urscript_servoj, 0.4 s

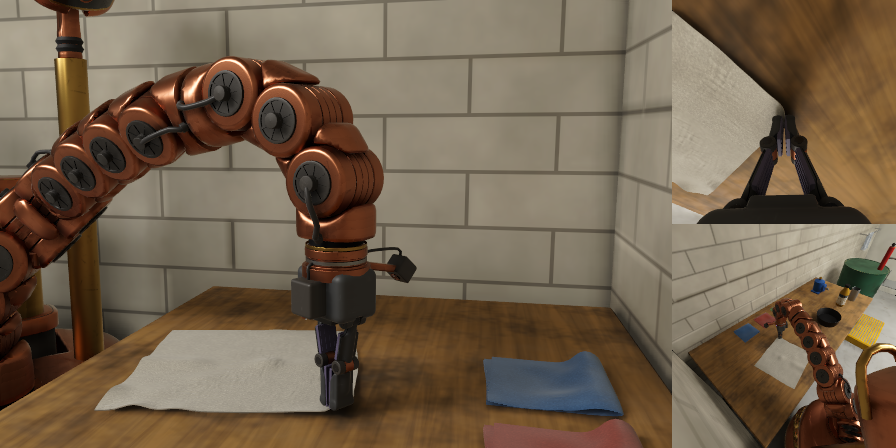R joints -68 15 23 6 -30 33 -73, 584 312 24, 0 0 -100, 99 15 0, 2. Torso joints 446. Camera 1121 -24 297, -84 52 -15, 53 85 0
servoj([-1.1810, 0.2702, 0.3951, 0.0960, -0.5169, 0.5845, -1.2754])
rq_move(251)
set_torso([0.446])

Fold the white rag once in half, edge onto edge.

servoj([-1.2073, 0.2613, 0.4008, 0.0989, -0.5397, 0.5859, -1.1771])
rq_move(255)
